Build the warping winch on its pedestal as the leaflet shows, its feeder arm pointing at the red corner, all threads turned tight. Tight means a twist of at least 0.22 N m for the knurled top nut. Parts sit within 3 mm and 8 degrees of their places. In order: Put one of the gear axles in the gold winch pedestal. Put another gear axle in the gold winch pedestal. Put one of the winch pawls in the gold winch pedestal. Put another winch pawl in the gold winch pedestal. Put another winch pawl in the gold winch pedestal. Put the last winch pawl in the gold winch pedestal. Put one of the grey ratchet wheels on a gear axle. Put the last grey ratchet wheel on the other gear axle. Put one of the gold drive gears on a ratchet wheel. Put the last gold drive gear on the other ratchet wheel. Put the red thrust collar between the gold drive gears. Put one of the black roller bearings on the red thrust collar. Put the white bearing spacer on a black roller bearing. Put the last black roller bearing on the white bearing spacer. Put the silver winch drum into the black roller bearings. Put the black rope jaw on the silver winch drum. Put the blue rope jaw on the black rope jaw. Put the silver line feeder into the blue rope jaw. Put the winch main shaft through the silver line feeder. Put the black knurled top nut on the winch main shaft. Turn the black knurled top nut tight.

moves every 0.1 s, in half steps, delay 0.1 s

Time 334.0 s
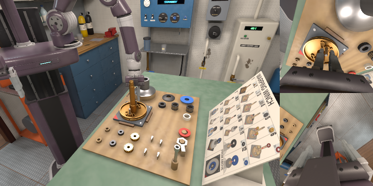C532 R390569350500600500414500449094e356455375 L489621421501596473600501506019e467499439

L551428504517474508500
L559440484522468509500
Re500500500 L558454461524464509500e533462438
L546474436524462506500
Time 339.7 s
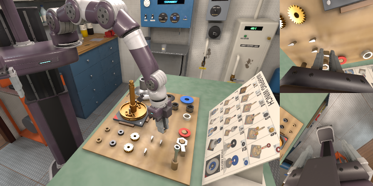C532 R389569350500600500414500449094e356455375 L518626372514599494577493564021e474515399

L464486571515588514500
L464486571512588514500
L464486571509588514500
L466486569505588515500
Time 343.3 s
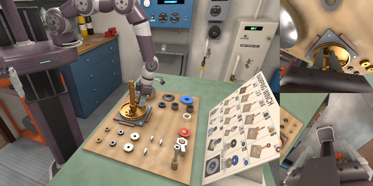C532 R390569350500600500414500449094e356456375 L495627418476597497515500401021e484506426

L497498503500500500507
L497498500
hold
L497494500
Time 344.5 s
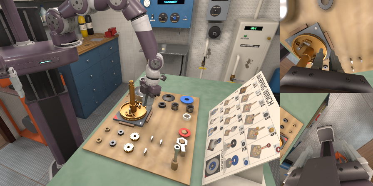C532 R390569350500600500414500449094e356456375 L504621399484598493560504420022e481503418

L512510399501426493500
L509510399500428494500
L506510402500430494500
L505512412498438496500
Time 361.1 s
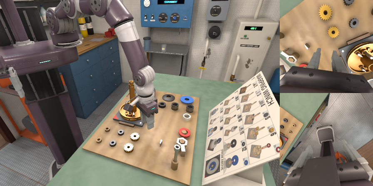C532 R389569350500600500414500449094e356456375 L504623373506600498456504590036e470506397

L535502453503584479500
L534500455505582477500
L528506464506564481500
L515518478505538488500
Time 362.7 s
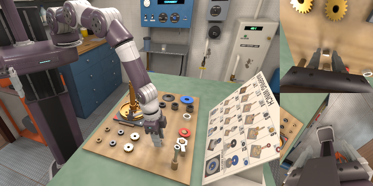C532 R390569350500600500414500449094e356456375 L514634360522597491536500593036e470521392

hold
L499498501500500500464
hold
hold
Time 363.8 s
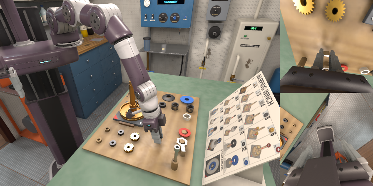C532 R390569350500600500414500449094e356456375 L513629360522597492535499594021e469516392

L402462564520472508500
L396462568522472509500
L396464568516472506500
L402466567510472501500
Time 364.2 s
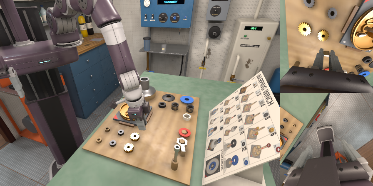C532 R389569350500600500414500449094e356456375 L495621372517598507519490598021e462502391

L418476574500474494500
Re503500497 L435488582488474489500e464470548
Re504500496 L458506589483476489500e467496573
L477520593484478491500
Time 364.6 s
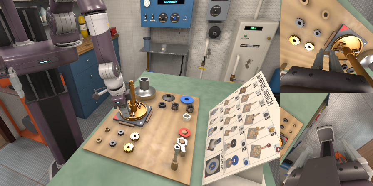C532 R389569350500600500414500449094e356455375 L478616387519598510500490600021e454492397

L487532578490482493500
L492536550496490496500
L494528524499496499500
L496512507
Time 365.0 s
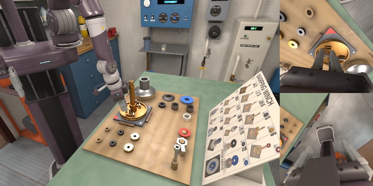C532 R389569350500600500414500449094e356455375 L475622403522597504487499599021e448499412

hold
hold
hold
L497502503499500499500
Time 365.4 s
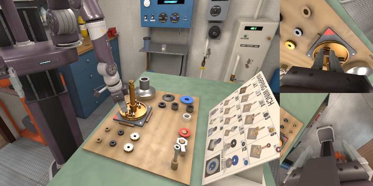C532 R389569350500600500414500449094e356455375 L475624403522597504487499599021e447500413

L497506500500500497500
L499506499500502497500
L497506500
L499506501
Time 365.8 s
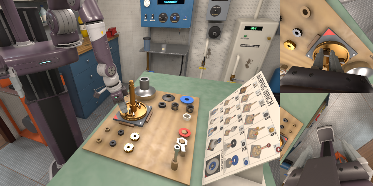C532 R389569350500600500414500449094e356455375 L475625403524597503487500599021e446502414

L499506501
L499504501
L497506500
hold
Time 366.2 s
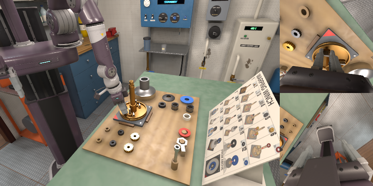C532 R389569350500600500414500449094e356455375 L475627403524597503487500599021e446503414

hold
L499498501
hold
L497498500500500500510
L497498500500500500507
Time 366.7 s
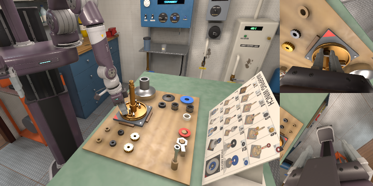C532 R389569350500600500414500449094e356455375 L475628404524597503488500599021e446504414

hold
L499484501500498500500
L497462500500498500513
L495462479500480500500
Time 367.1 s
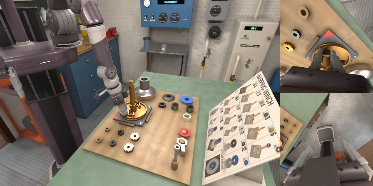C532 R389569350500600500414500449094e356455375 L475627403524597503487500599028e446503414

L491480451500454503500
L487500428499434504500
L486512416500422503500
L485518413501420499500
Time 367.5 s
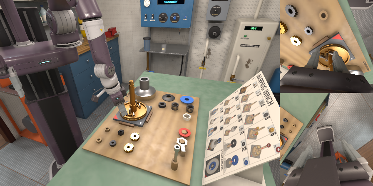C532 R389569350500600499414500449094e356455375 L474622395521597510459500591041e449498403

L484518414501422496500
L486520435500440497500
L489524465499466499500
L495520487499486499500
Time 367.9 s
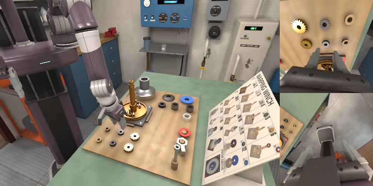C532 R389569349500600500414500449094e356455375 L471627378514597522418499558041e448506387

hold
L501500499
hold
hold
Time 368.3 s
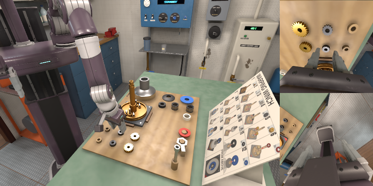C532 R389569350500600500414500449094e356455375 L471629376513597522415500553041e448509385

hold
L497514500
L499528499
L500530500
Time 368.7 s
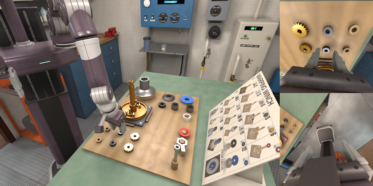C532 R389569350500600500414500449094e356455375 L471632376513597522415500553041e448510385

L500520500
L499512501
hold
L497500500
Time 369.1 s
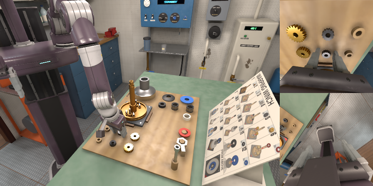C532 R389569350500600500414500449094e356455375 L471636375513597522415500553041e449515385

hold
L499498501500500500460
hold
hold
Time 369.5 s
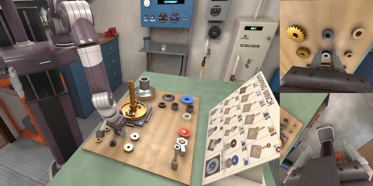C532 R389569350500600500414500449094e356455375 L471636375513597522415500553026e449515385

hold
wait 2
L499476504
L500454508500502500500
Re503500497 L511438529500510500500e511436518
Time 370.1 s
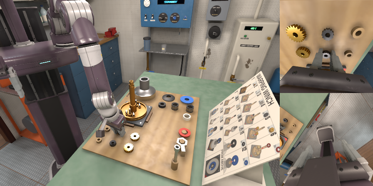C532 R389569350500600500414500449094e356455375 L471635376513597522415500553025e449514385

L520434554500516500500
L528430567500520500500
L530434574503522500500
L528450581503522500500
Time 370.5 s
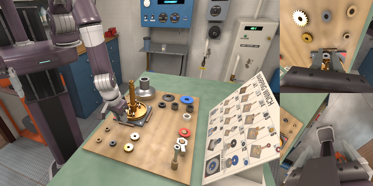C532 R389569350500600500414500449094e356455375 L475621384515597519421500561025e451499392

L523472581503522500500
L513498559501514499500
L505516530501506499500
L500516511
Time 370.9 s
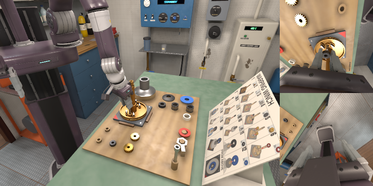C532 R389569350500600500414500449094e356455375 L480615399518597517431500572025e454492403

hold
hold
hold
hold
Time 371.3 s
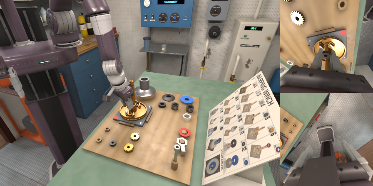C532 R390569350500600500414500449094e356455375 L481617400518597518431500573025e455494404

L497502500
L497506500
L497508500
L497508500
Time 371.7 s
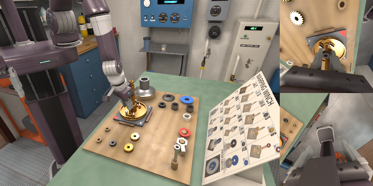C532 R389569350500600500414500449094e356455375 L480618400518597518431500572025e455495404

L497508500
L497508500
L497508500
L497510500
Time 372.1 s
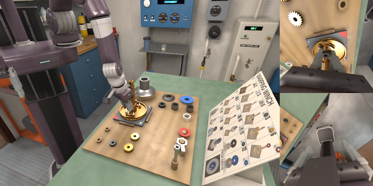C532 R389569350500600500414500449094e356455375 L480620400518597518431500572025e455497403

L499508501
L499508501
L497508500
L497508500
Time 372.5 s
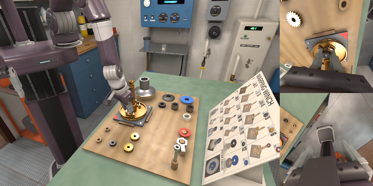C532 R389569350500600500414500449094e356455375 L480623400518597518431500573025e455499403

L499508501
L499508501
hold
hold
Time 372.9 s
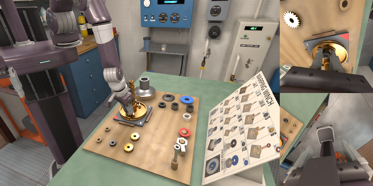C532 R389569350500600500414500449094e356455375 L480625400518597518431500573025e455502403

hold
hold
L497498500500500500510
L497498500500500500508
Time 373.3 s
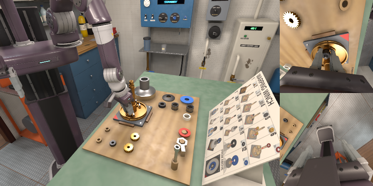C532 R389569350500600500414500449094e356455375 L480625400518597518431500573025e455502403

hold
hold
L497486500
L497466500
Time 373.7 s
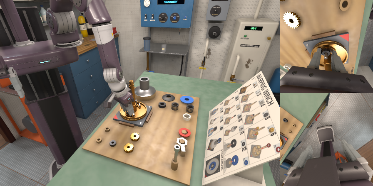C532 R389569350500600500414500449094e356455375 L480625400518597518431500573033e455502403

L489462482500502500507
L477478451500506500500
L466498425500508500500
L461512409500508500500
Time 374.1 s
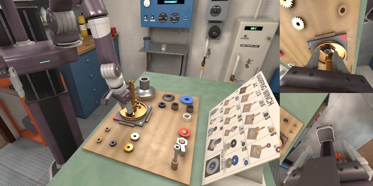C532 R389569350500600500414500449094e356455375 L478619396519597517433500574040e453497400

L458518404500508500500
L457518403499510501500
L457518405499510501500
L460518411499510501500
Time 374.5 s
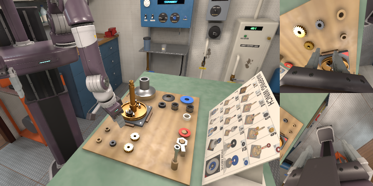C532 R389569350500600500414500449094e356455375 L470623376520597517437499578040e445501387

L468522429
L481528458497504500500
L492524485
L497512497
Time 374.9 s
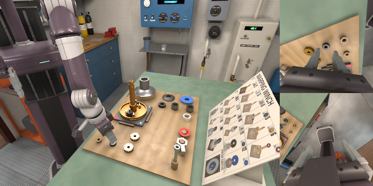C532 R389569350500600500414500449094e356455375 L464628361520597516441499581040e440509379

hold
hold
hold
L499514501
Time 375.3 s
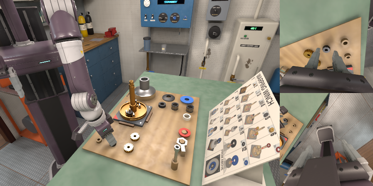C532 R389569350500600500414500449094e356455375 L463630361520597515441500581040e439510379

L499528501e504528490
Re499502501 L499528501e505526488
L500520500
L499512501
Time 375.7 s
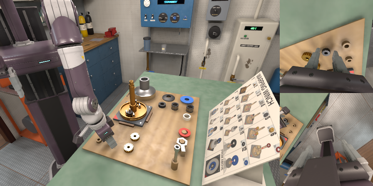C532 R389569350500600500414500449094e356455375 L463634361520597515441500581040e440514378

L499504501
hold
hold
hold
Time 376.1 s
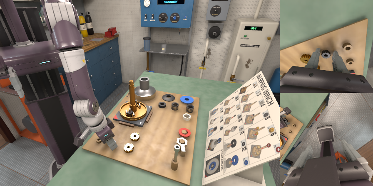C532 R389569350500600500414500449094e356455375 L463636361520597515441500581040e440516377

L499498501500500500460
hold
hold
hold
hold
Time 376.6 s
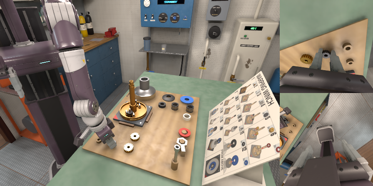C532 R389569350500600500414500449094e356455375 L463636361520597515441500581026e440516377

hold
L502474504501504501500
L510450512501510501500
L532442536503530508500
L555446562505552515500
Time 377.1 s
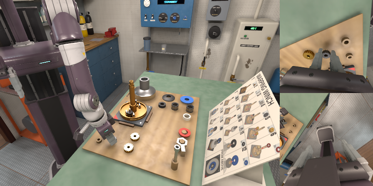C532 R389569350500600500414500449094e356455375 L465630362520597514446499584026e441511378

L569448575505564518500
L572448578505566518500
L572448578503568517500
L571448577502568515500
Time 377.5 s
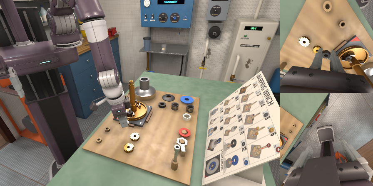C532 R389569350500600500414500449094e356455375 L480619377512599509490493599026e454498389

L569450575501568514500
L568448577499568516500
L568448577498568514500
L564452578495570512500
